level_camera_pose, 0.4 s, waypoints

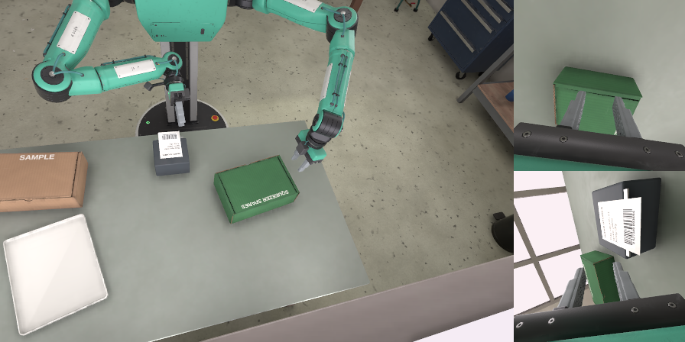R -113 918 730, 27 44 -86, -13 90 42, 40. L 309 916 600, -16 98 -7, 40 0 -91, 40. Base. Camera 1058, 15 85 51, 99 -17 0
R472729432527544414487590542040 L577729400484598493540500409040 B500500500

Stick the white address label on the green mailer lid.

R472730433 L587729401484598492545500411040 B478502472
